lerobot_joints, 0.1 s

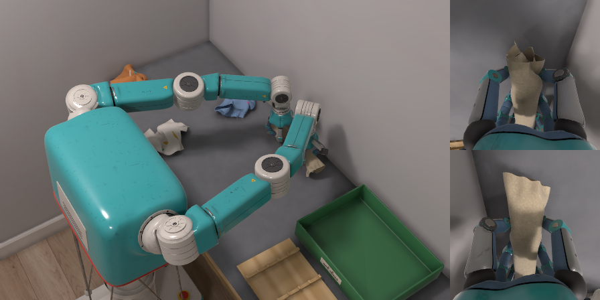R joints 96 18 -81 36 -86 80 80, 641 -86 55, 10 2 -99, -74 67 -7, 38, tips 0 -28 123, 23 0 123, 0 24 124, -27 0 123. L joints 100 4 -86 18 -80 80 82, 635 28 57, 12 -1 -99, 67 74 8, 35, tips 0 26 123, 23 0 123, 0 -22 123, -27 0 123. Torso joints 315. Base. Camera -270 -937 1484, 37 53 -76, 83 -55 2
{"right_j1.pos": 95.6, "right_j2.pos": 17.6, "right_j3.pos": -81.3, "right_j4.pos": 36.4, "right_j5.pos": -85.8, "right_j6.pos": 79.9, "right_j7.pos": 79.7, "right_grip.pos": 30, "right_thumb_x.pos": 0.0, "right_thumb_y.pos": -27.5, "right_thumb_z.pos": 122.7, "right_index_x.pos": 23.2, "right_index_y.pos": 0.0, "right_index_z.pos": 122.8, "right_middle_x.pos": 0.0, "right_middle_y.pos": 24.2, "right_middle_z.pos": 123.7, "right_ring_x.pos": -27.3, "right_ring_y.pos": 0.0, "right_ring_z.pos": 122.9, "left_j1.pos": 99.6, "left_j2.pos": 3.8, "left_j3.pos": -86.4, "left_j4.pos": 18.4, "left_j5.pos": -80.2, "left_j6.pos": 79.9, "left_j7.pos": 81.7, "left_grip.pos": 28, "left_thumb_x.pos": 0.0, "left_thumb_y.pos": 26.4, "left_thumb_z.pos": 122.7, "left_index_x.pos": 22.8, "left_index_y.pos": 0.0, "left_index_z.pos": 123.2, "left_middle_x.pos": 0.0, "left_middle_y.pos": -21.8, "left_middle_z.pos": 122.6, "left_ring_x.pos": -27.0, "left_ring_y.pos": 0.0, "left_ring_z.pos": 123.0, "t1.pos": 314.6, "forward.pos": 0.0, "left.pos": 0.0, "turn_left.pos": 0.0}

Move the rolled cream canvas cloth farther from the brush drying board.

{"right_j1.pos": 95.0, "right_j2.pos": 17.1, "right_j3.pos": -81.3, "right_j4.pos": 35.6, "right_j5.pos": -85.7, "right_j6.pos": 79.7, "right_j7.pos": 79.3, "right_grip.pos": 18, "right_thumb_x.pos": 0.0, "right_thumb_y.pos": -19.7, "right_thumb_z.pos": 120.7, "right_index_x.pos": 12.1, "right_index_y.pos": 0.0, "right_index_z.pos": 118.9, "right_middle_x.pos": 0.0, "right_middle_y.pos": 10.6, "right_middle_z.pos": 118.3, "right_ring_x.pos": -15.1, "right_ring_y.pos": 0.0, "right_ring_z.pos": 118.8, "left_j1.pos": 97.8, "left_j2.pos": 3.0, "left_j3.pos": -78.1, "left_j4.pos": 17.7, "left_j5.pos": -88.9, "left_j6.pos": 81.3, "left_j7.pos": 81.6, "left_grip.pos": 16, "left_thumb_x.pos": 0.0, "left_thumb_y.pos": 19.2, "left_thumb_z.pos": 120.7, "left_index_x.pos": 9.9, "left_index_y.pos": 0.0, "left_index_z.pos": 118.3, "left_middle_x.pos": 0.0, "left_middle_y.pos": -10.6, "left_middle_z.pos": 118.2, "left_ring_x.pos": -14.1, "left_ring_y.pos": 0.0, "left_ring_z.pos": 118.7, "t1.pos": 314.1, "forward.pos": 0.2, "left.pos": 0.0, "turn_left.pos": 0.0}
